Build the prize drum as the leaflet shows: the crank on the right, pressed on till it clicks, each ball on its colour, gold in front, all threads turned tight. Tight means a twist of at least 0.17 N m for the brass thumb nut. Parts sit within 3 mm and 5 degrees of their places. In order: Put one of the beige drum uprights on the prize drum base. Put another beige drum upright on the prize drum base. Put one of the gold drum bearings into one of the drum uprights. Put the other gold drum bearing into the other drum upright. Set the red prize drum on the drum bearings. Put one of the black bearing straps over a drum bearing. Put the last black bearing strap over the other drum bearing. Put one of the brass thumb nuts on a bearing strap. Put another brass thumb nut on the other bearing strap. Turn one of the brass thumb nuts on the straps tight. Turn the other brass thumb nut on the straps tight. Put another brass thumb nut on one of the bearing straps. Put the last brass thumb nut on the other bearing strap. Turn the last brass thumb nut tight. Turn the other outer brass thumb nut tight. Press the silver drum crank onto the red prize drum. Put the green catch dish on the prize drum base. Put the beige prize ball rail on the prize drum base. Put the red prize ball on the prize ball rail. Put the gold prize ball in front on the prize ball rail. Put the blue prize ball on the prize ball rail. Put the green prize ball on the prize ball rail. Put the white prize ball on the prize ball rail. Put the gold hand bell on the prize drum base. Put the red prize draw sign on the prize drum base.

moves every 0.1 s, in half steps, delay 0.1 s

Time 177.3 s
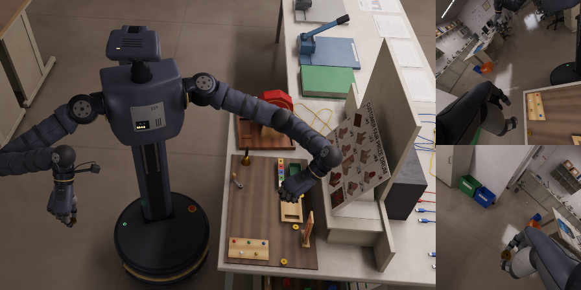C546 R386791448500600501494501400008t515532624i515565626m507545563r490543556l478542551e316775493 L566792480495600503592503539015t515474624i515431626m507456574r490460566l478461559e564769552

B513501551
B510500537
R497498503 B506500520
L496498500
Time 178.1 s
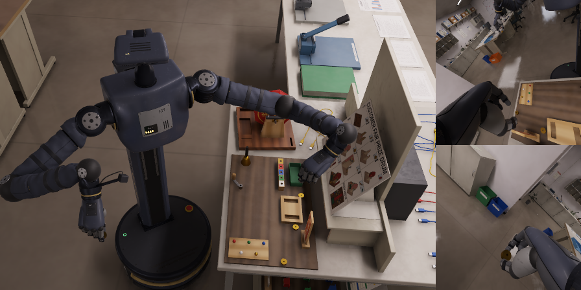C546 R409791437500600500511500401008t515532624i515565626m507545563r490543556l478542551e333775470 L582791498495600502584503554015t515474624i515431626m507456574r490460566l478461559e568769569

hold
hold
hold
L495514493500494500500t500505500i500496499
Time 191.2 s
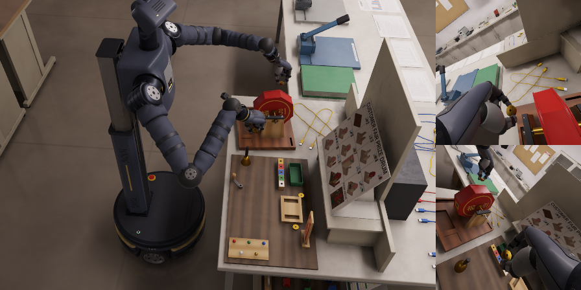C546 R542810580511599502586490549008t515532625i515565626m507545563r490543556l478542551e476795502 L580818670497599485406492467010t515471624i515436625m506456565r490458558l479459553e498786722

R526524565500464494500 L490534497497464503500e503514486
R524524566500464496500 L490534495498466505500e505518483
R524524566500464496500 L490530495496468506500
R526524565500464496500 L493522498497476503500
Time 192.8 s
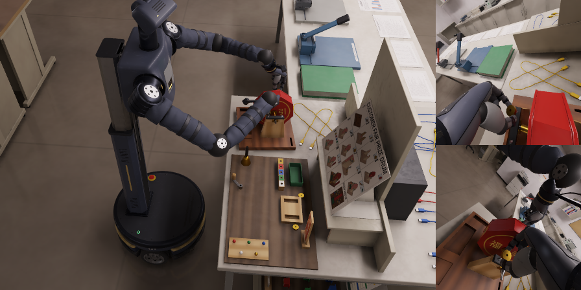C546 R561828629516598512509486599008t515532625i515565626m507545563r490543556l478542551e501796542 L577828669499598479425486436010t515471624i515436625m506456565r490458558l479459553e499792717

hold
hold
R500506500501500502500 L502510499499498498500
R502512499500500504500 L504518499
R502514499500500504500 L504514499497500499500
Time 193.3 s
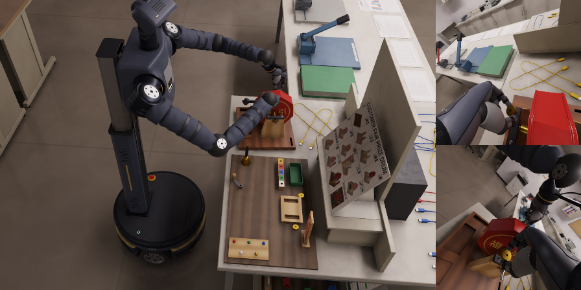C546 R561828629516598513509486599008t515532625i515565626m507545563r490543556l478542551e501796542 L577829669500598479425486435010t515471624i515436625m506456565r490458558l479459553e499792716

R502512499500500504500
R500510500 L500502500500500500500
R500506500 L500504500
R500506500 L500504500
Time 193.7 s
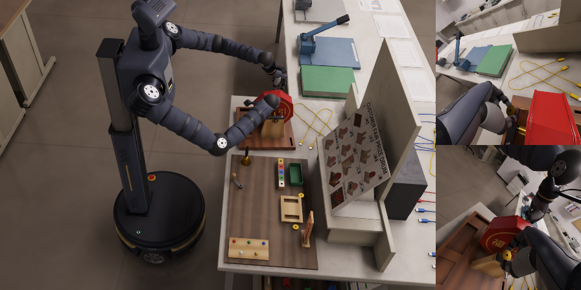C546 R562831629513598512509487599008t515532625i515565626m507545563r490543556l478542551e501797543 L578831669500598478425486435010t515471624i515436625m506456565r490458558l479459553e499793716

L499504498
R500502500
hold
R500502500 L499500498
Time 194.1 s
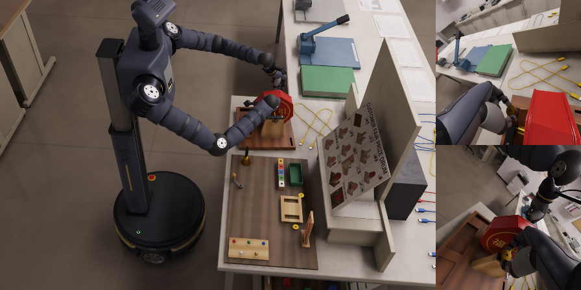C546 R562832629513598512509487599008t515532625i515565626m507545563r490543556l478542551e501797543 L578832669500598478425486435010t515471624i515436625m506456565r490458558l479459553e499793716

R503502501 L499502498
L499502498
hold
R500504500 L499502498
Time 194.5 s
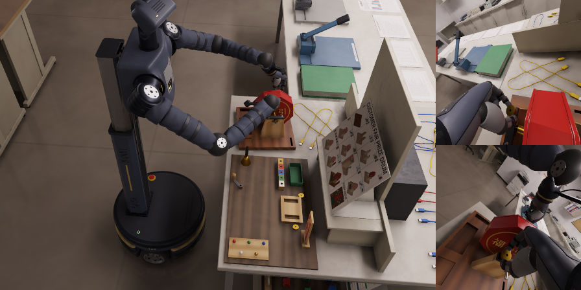C546 R562832629513598512510487599008t515532625i515565626m507545563r490543556l478542551e501797544 L578832668500598478425486435010t515471624i515436625m506456565r490458558l479459553e499794716

hold
R502504499497498503500 L499504498504500500500
R503504501494498507500 L499504498508500499500
R503502503493500509500 L501502497513500500500t501492498i501508498m500499499r500499499l500500499
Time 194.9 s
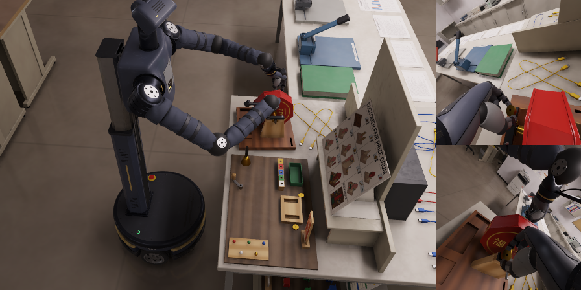C546 R562833629512599511509488599008t515532625i515565626m507545563r490543556l478542551e502797544 L578832668500598480425487435010t515471624i515436625m506456565r490458558l479459553e499794715

R501500502492500512500 L499500496515500499500r500499498
R500498500495500508500 L499498496510500498500
L499498498m500500499
R498498501
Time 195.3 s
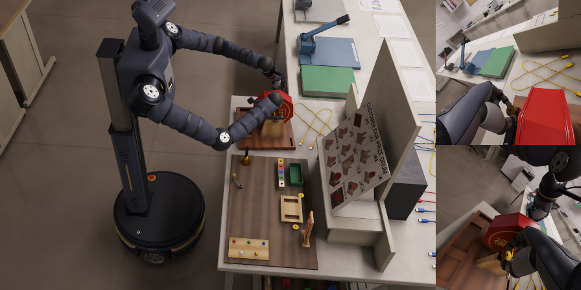C546 R563833629505600506510494599008t515532624i515565626m507545563r490543556l478542551e504794548 L578833668501599488425493434010t515471624i515436625m506455564r490457557l478459552e500794713

hold
R498498501498500501500 L500500500502500499500
R501500502496500506500 L499502498508500499500
R501500502492500512500 L497502497515500499500
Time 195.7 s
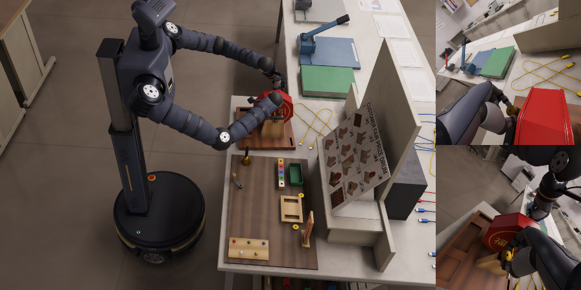C546 R563833629504600505510494599008t515532624i515565626m507545563r490543556l478542551e504794548 L578833668501599489425494434010t515471624i515436625m506455563r490457556l478459552e501794713

R501502502492500512500 L497502497515500499500
R501502502495500508500 L499502496511500500500
R500502500497500503500
hold
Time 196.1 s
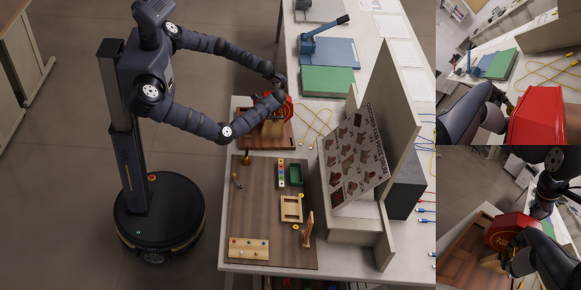C546 R563834630497600500510500600008t515532625i515565626m507545563r490543556l478542551e506791553 L578833668502600499425500434010t515470624i515436625m506455563r490457556l478459552e502794710

hold
R500502500499538498500t501512496i502488496 L500502500501536502500t500491497i501510497l500499499
R498502501499576498500t501514496i502487496 L502500499501574502500t501489497i502512497e471476560
R498502501499588498500 L500500500500588500500t501487497
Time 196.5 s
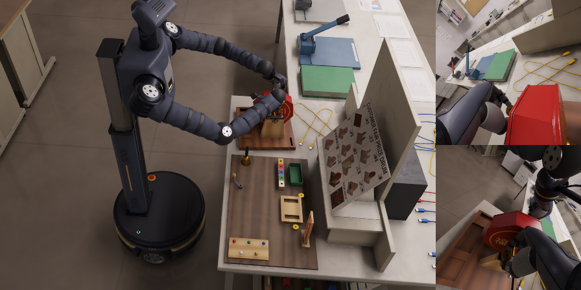C546 R563834630497600500521501598008t515532624i515565625m507545563r490543556l478542551e506792551 L578834668501600499418500443010t515471624i515436625m506455563r490457556l478459551e501793713

R501502502499590496500t503514496 L502500499500590500500i502512497
R501502502499592496500t503513496 L502500499500592500500t500488497i502513496
R503500501499592496500 L504500499500594500500
R503500501499588498500 L501500497498590501500e495466525
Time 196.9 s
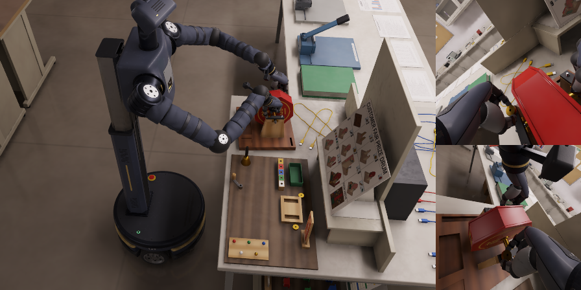C546 R563834630499600500578501563008t514532624i515565625m507545563r490543556l478542551e502797547 L578834668500600501400500507009t515470624i515436625m506455563r490457556l478458551e495787725

R502500499499584498500 L502498499498582501500
R502500499498580501500e503502559 L502498499497578499500
R502500499498578501500e518474553 L502498499497578499500
R500500500498580501500e530448551 L500498500498580501500
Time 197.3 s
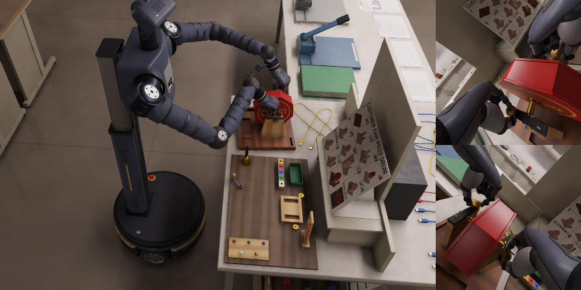C546 R563834630499600501600501503008t515531624i515564625m507545563r490543556l478542551e501800558 L578834667499600501424499565010t515470624i515436625m506455563r490457556l478458551e495782727

R499500498498586501500e533434560 L499498498500586500500
R501500497498584501500e527432567 L499498498499586498500
R499498498498554501500 L499496498497554499500
R499498498 Lt501490497i501510497
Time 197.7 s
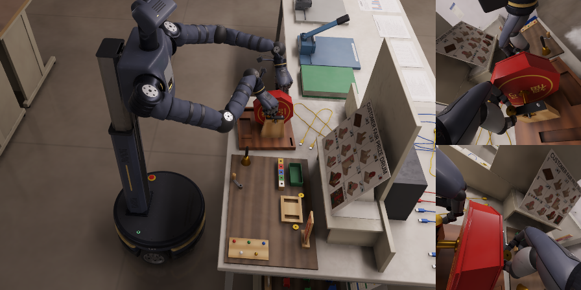C546 R563834630500600501583501444008t515531624i515564625m507545563r490543556l478542551e507787570 L578834667500600500477500597009t515470624i515436625m506455563r490457556l478458551e503782719

L499496498500504500500t502488497i502512497
R499498498500500500500 Lt501490497i501510497
Rt503514496 Lt502488497i502512497
Li502512496
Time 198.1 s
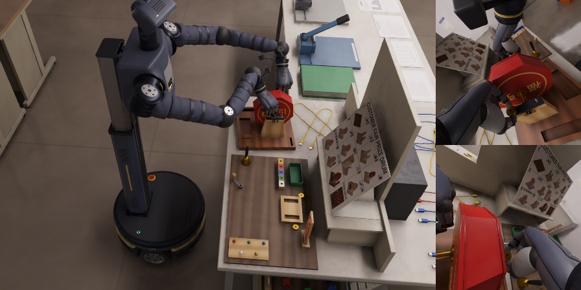C546 R563834630499600500578501437008t515531624i515564625m507545563r490543556l478542551e507786573 L578833667500600499486501599010t515470624i515436625m506455563r490457556l478458551e504782717

Rt502507498i501494498e503492497 Lt501494498i501506498
Rt499500500i500499500 Lt499500500i500499500
R499500498500480500500t500498500i500501500e506490476 L499498498502480499500t500501500i500498500
R499500498500444500500t500498500i500503500 L500500500502442499500t500502500i500497500
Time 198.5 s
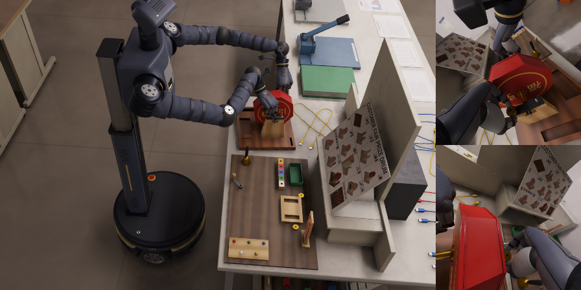C546 R563834630500600500578500437009t515531624i515565625m507545563r490543556l478542551e508785573 L578833667500600499486501599011t515471624i515436625m506455563r490457556l478458551e504782717

R499500498502420499500t500497500i500504500 L498500501500418500500t500503500i500496500
R499500498502414499500e507492414 L497500499500414500500
R500498500502416499500t499498500i500501500 L499502498500418500500m500501505r500500503l500501501e469512526
R500500500500418500500t500497500m500499502r500499502l500499501 L499502498500420500500m500500506r500501504l501502505e474540503
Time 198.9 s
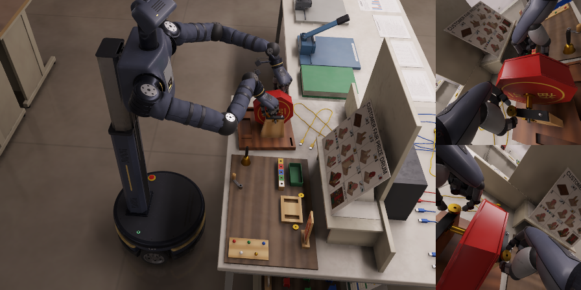C546 R563834630500600500599500485015t515527625i515569625m507545563r490543556l478542551e510783557 L578833667500600501437499578016t515474625i515432625m506455563r490457556l478458551e497781726

R500500500500416500500t500498500m500499506r500498504l501498503 L500502500500416500500m500500506r500504505l500502504
R498500501503414501500r501497505l501498506 L501500502500414500500m500500502r500502505l501502506e496532484
R498498501503416501500m500500506r500499506l500500504 L501500502500416500500m500500502r500500504
R502498499502420499500m500500502l500499502 L500500500500420500500m500500502r500499503l501500504
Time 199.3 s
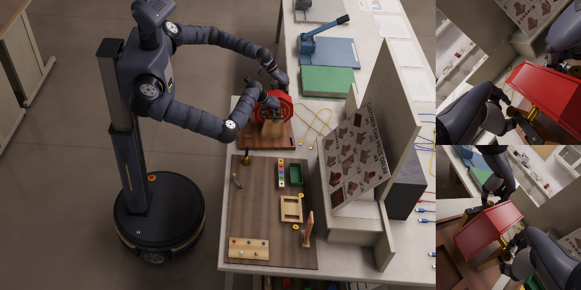C546 R562834630499600499585501553016t515525625i515569625m507544568r490541560l479540555e509779543 L578833667500600500402500519017t515475625i516431625m506456569r490460562l479461557e494790724

R502500499502422499500m500500502r500500503l500500502 L500500500502422499500r500500502l500500502
R501500502502424499500m500500502r500500502 L500502500503424501500m500500502r500500502
R501498502503428501500r500500502 L500502500501426502500m500500502r500501501
R500498500503428501500m499500502r500500502l500500502 L498502501501428502500m500500502
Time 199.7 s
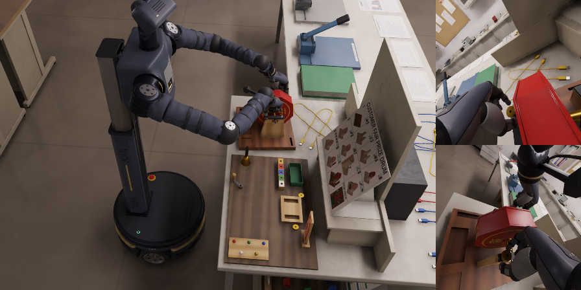C546 R563834630500600499547501588016t515525625i515569625m507543571r490541564l478540557e510778542 L579833667501600500405501468017t515475625i516431625m506456571r490459565l479461559e497795717

R498500501502444499500m499500502 L498502501503444501500m500500502e527506452
R499500503502472499500m500500502 L498502501503472503500
Rm500500502l501499501 L498500501
Lm500500501
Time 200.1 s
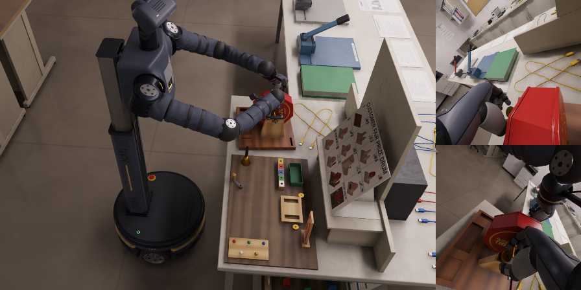C546 R563834630500600501510499599016t515525625i515569625m506543573r490541566l478540559e510780548 L579833668501600500425500434017t515475625i516431625m506456573r490460566l479461559e502797708

hold
Rt500506500i500495500 Lt500494500i500505500
hold
R503500501497502499500t500506500i500495500 L498500501t500494500i500505500
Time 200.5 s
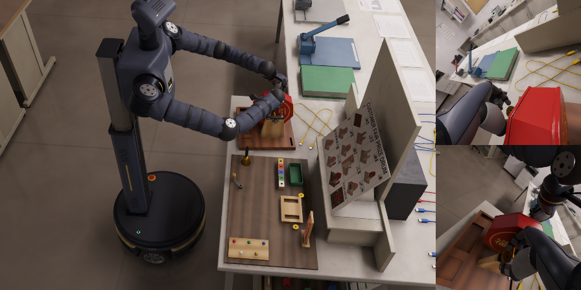C546 R563834630500600501510499600015t515526625i515568625m506543574r490540566l479539560e510780548 L578833668500600500425500434015t515474625i516432625m506456574r490460566l479461559e502797707

Rt500499500i500495500 L498500501498502501500t500501500i500505500
Rt500505499i500496499l500500499 Lt501496499i500504499
Rt501510497i501492498m500500498r500500498l500501498 Lt501491497i501508497m500500498r500499498l500500499
R500500500500520500500t502517495i502489496m500500497r500500497l501500497 L500500500500518500500t501485496i502512496m500500497r500500497l501500497
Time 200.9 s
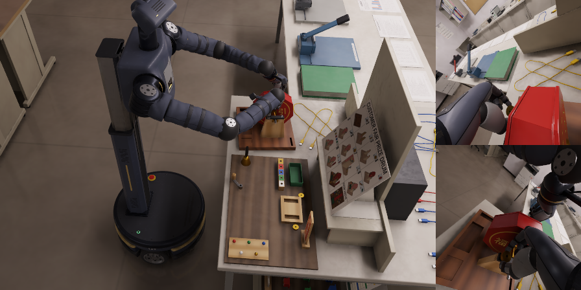C546 R563834631500600500511500599011t515528625i515563626m506543574r490540566l479539559e510780548 L578833668500600500424499434011t515472625i516436626m506456574r490460566l479461559e502797708

R499500498500552500500m500500497r500500497l501500497 L500500500500550500500
R499500498500570500500t501515496i502488496m500500497r500500497l501500497e488510462 L500500500500572500500m500500497r500500497l501499497
R499500498502576499500m500500497r500500497e489520476 L501500502499578498500i501511497m500500497r500500497l501499497
R500498500500580500500m500500497r500500497l500500498 L501500502499580498500m500500497
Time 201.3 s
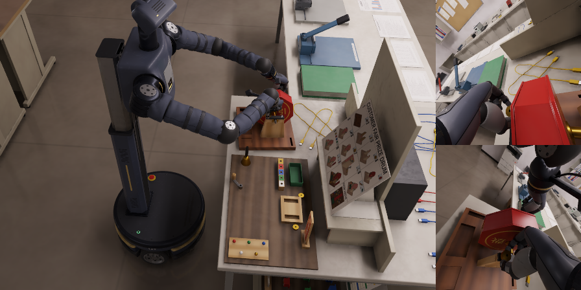C546 R563834630500600499542501591009t515530624i516564625m506543571r490540563l479539556e509780543 L578833667499600500408499462009t516470624i516437625m506456571r490460562l479461556e498795715

R500500500500584500500i501487496m500500497r500500497l500500498 L500500500498584501500t499487496m500500497r500500497l500500498
R500500500500586500500 L500500500498586501500
R500498500500586500500m500500497r500501497l500501498 L502498499497586499500m500500497r499499497l500500498e493468528
R502500499500586500500 L502498499497584499500
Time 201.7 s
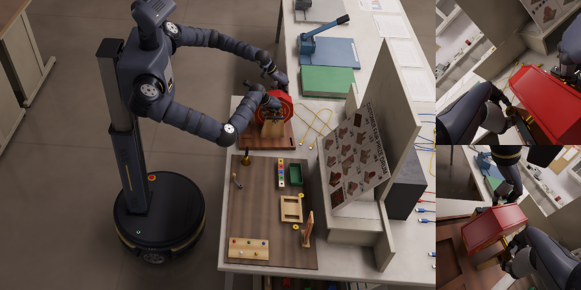C546 R563834630500600500587500549008t514530624i515564625m506544567r490540559l479539554e508783544 L578834667499600501403499523009t516470624i515437625m507456567r491460559l479460553e493790724

R502500499498584501500t502514496m500500497l500501498 L501500502497582499500m500500497l500499498
R499498498498582501500m500501498r499501499l500501499e503506571 L502498499497582499500
R499500498498584501500e510480573 L502498499498584501500t498488496m500499498r500499499l500499499
R499500498498588501500e513460582 L502498499500588500500
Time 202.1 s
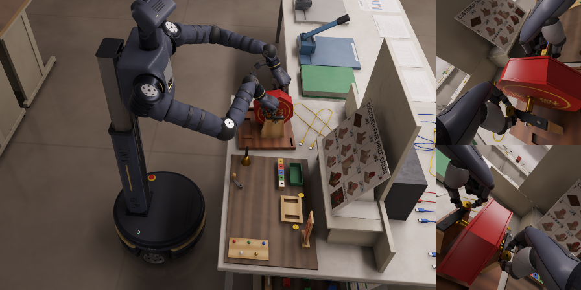C546 R563834630500600501599500488009t515530624i515564625m506544564r490541557l478541552e508787557 L578834667499600500435499576009t516470624i515437625m507456564r490459557l479459551e495786725

R499498498498584501500m500501499r500501499l500501499e505468581 L501498497497584499500
R499498498498550501500 L499498498497552499500m500500499r500498499l500499500
L499498498500518500500
R497498499500502500500
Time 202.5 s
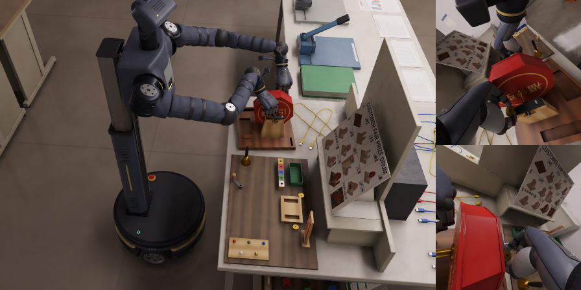C546 R563834630500600500578500438009t515530624i515564625m506545563r490542556l478542551e509781571 L578834667500600499484501599009t516470624i515436625m507455563r490458556l478459551e503785716

Lt498490498i502510497
Lt497494499i501506498
Rt501512497i502488497r500501500 Lt497496499i501504499m500500501r500500501
Rt501506499i501495499 Lt499498499i500502499
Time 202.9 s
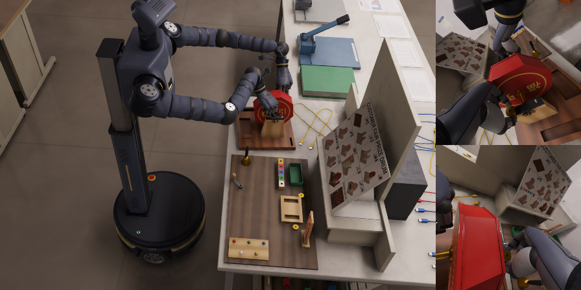C546 R563834630500600500578500437009t515530624i515564625m506545563r490542556l478542551e509781572 L578834667500600500485500599010t515470624i516437625m507455562r490457556l478458551e504785716

Rt500499500i500501500r500499500 Lt502500499i499500500m500500499r500500499
R499500498500472500500t500498500i500501500r500499500 L499498498500472500500t502501500i500498500m500500499r500500499
R502500499500434500500t500497500i500502500e510490430 L500500500500434500500t501502500i500497500
R499498498500414500500t500496500i500503500 L500498500500414500500t500502500i500497500
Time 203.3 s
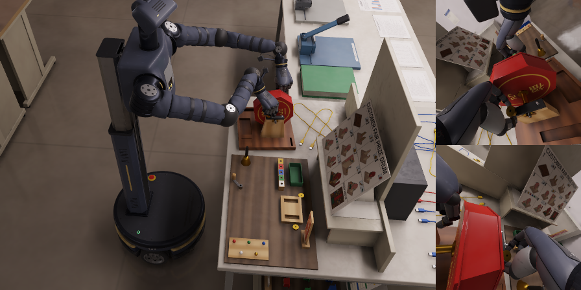C546 R563834630500600500587500450012t515528625i515565626m506545563r490542556l478542551e510781569 L579834667499600500470500595013t515473624i515435625m507455562r490457556l478458551e502785718

R497498499500412500500 L497498499500412500500t501502500
R500500500502414499500m500499502r500500502l500499501e499488423 L499500496500416500500t500501500i500499500m500501503r500501502l500501501e468522518
R500502500503414501500m500498506r500499504l500499503 L499502498500416500500t500501500i500499500m500501506r500503503l501502505e475546495
R500500500501412502500m500498507r500497504l501498506 L501502502500412500500r500502506l500501503
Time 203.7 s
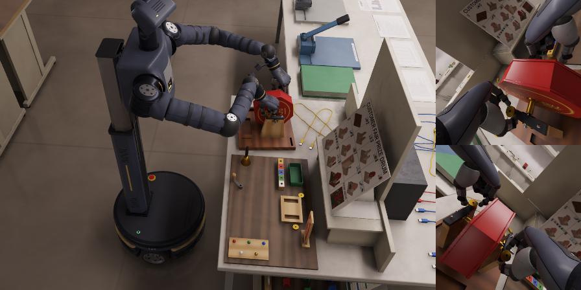C546 R563834630500600499599500514017t515525625i515568626m506545564r490542557l478541551e511778552 L578833667499600500418499558015t516474624i515432625m507456564r490458557l478459552e494787726

R500498500502412499500m500499507r500499506l500499504e499474451 L501500502500410500500m500500506r500501504l501501505
R500498500502418499500m500499504 L502500499502418499500m500500506l501501504
R502498499502428499500m500500502l500500502 L500500500502426499500r500499504
R502500499503432501500m500500502r500500502 L501500502501430502500l500501502
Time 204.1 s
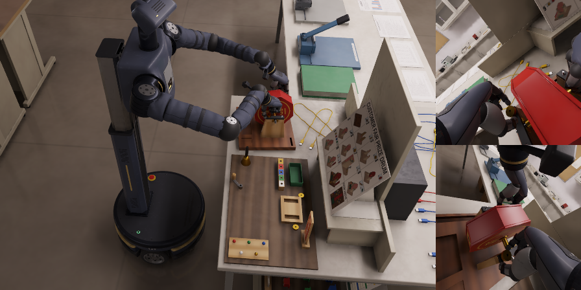C546 R563834630500600499572501570016t515525625i515569626m507542571r490540563l478540556e511773542 L579833667500600500400500498016t516475624i515431625m507457572r490459562l479461558e493795721

R502500499503432501500r500500502 L501502502501432502500m499500502r500500502l500500502
R501500502502432499500r500500502l501500502 L500502500503432501500r500501502l500500501
R498500501500432500500m500501502 L498502501503432501500
R498500501500446500500 L497500499501446502500
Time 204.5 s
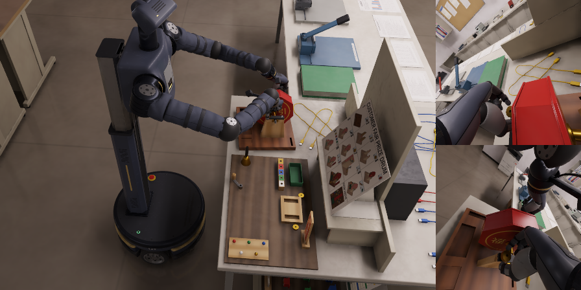C546 R563834630500600500528500596016t515525625i515569626m507543573r490540566l479540558e511775543 L579833668501600499414500448016t516475624i515431625m506457574r490460565l479461559e498799711

R498498501502474499500l500499501 L497500499501474502500
R498500501
L498500501
hold
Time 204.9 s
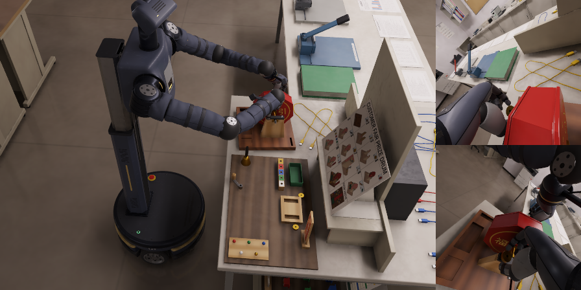C546 R563834630500600501510499599016t515525625i515569626m507543574r490540566l479539560e511777547 L578833668500600500425500434016t516475624i515431625m506457574r490460566l479461559e500801705

Rt500506500i500494500 L500500500501500502500t500496500i500504500
R501500502498500501500
Rt500506500i500494500 Li500504500
Rt500502499i500498499 L500500500500502500500t500496500i500504500
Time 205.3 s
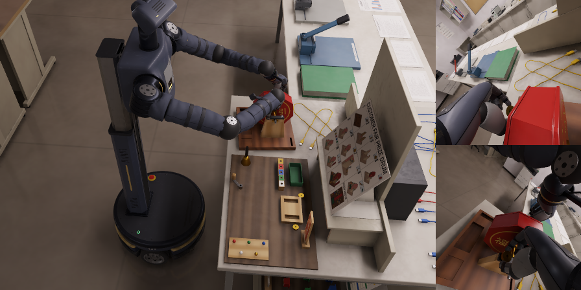C546 R563834630500600500511500599011t515528625i515565626m507543574r490540566l478539560e511777547 L578833668500600500425500434012t516472624i515434625m506457574r490460566l479461559e501801705

R500500500499502498500t500507498i501494498m500500499r500500499l500500499 Li500504500
Rt501512497i502489497m500500497r500500497l501500497 Lt499500500i500501500
R502500499500516500500t501515496i502487496 L500500500500516500500t500495498i501505498m500500499r500500499l500500499
R502500499500544500500m500500497r500500497l501501497e500478472 L500500500500544500500t500490497i501510497m500500497r500500497l500500497
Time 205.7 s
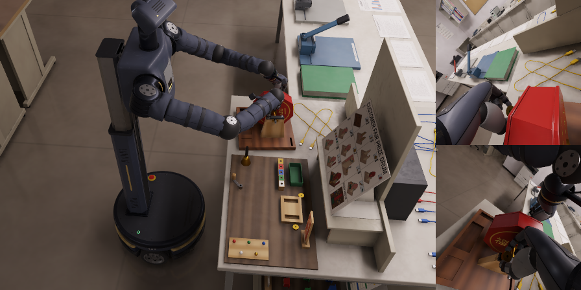C546 R563834630500600499513501599010t516529625i516563625m507544573r490540564l479539558e511777547 L579833668500600500423500436011t515472625i515435626m506457574r490460566l479461559e501801705

R502498499500564500500i501487496m500500497r500500497l501501497 L498500501500564500500t501487496i501512496l501500497
R502498499500570500500m500500497e495496476 L498500501500570500500i501511497m500500497r500500497
R500500500502572499500m500500497r500500497l500500498e487538488 L500500500500572500500m500500497r500500497l501499498
R501500497502576499500e487544499 L500500500498576501500m500500497l501500498
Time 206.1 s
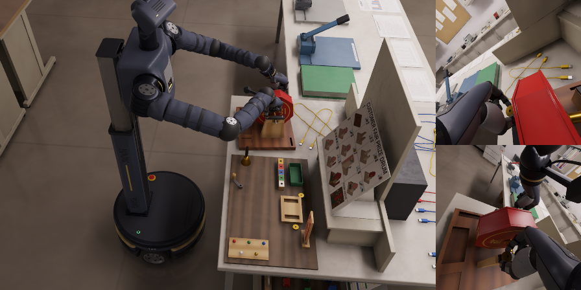C546 R563834630500600499556501583009t515529625i515563625m507544569r490540561l479540555e511774542 L578834668499600501402500478009t516470624i515437625m506456571r491460562l479461556e496798714

R501498497500582500500m500500497r500501497l500500498 L500500500498582501500m500500497r500500497l500500498
R502500499497588499500 L500500500498588501500m500500497r500500497l500500498
R500500500499590498500m500500497r500501498l500501498 L500500500498590501500
R500500500500590500500 L500500500497590499500t499489497i502512496m500500497r499499498l500499498e510470511
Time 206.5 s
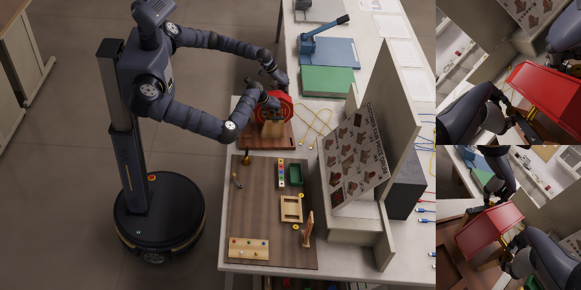C546 R563834630500600500594500533009t515530624i515563625m507544566r490541558l479540552e509781545 L578834667499600501408498540009t516470624i515437625m506456567r491460559l479460554e492793723

R499500498500588500500m500501497r499501499 L500498500497588499500
R497500499498586501500e506494579 L500498500498586501500m500500497r499499498l500499498
R497500499498588501500r499501499l500501499e509476586 L500500500498588501500
R497500499498588501500e504474590 L499498498498588501500
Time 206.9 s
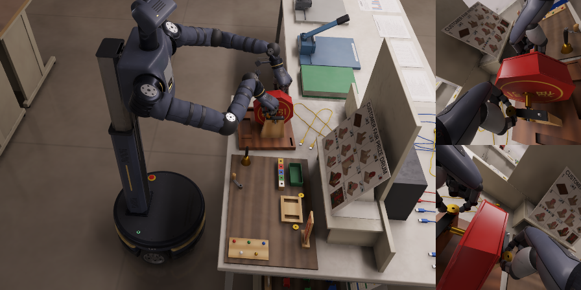C546 R563834630500600501595500468009t515530624i515563625m507545563r490542557l478541551e510783559 L578834667499600501453499588009t516470624i515437625m506456564r490459557l479459552e497788722

R496498500498558501500e501478561 L499498498498560501500t499488497i502511497m500499499r500498499l500499499
R496498500498522501500 L499498498
Rt502511497i502489497r500501499 L499498498500504500500
Rt502512496i502488496
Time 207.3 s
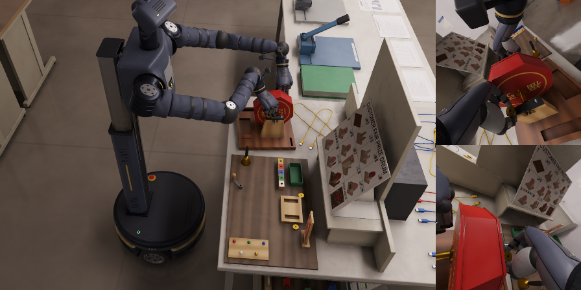C546 R563834630501600500578499437009t515530624i515563625m507545563r490542556l478542551e510779571 L578834667500600500486500599009t516470624i516437625m506455562r490457556l478458551e504786715

Rt502513496i502487496r500501500 L499498498
R500500500t501510497i501489497 Lt499491498i501509498
Rt500504499i500496499 Lt500496499i501503499
R498498501500496500500t500499500i500501500 L500498500500496500500t500501500i500499500
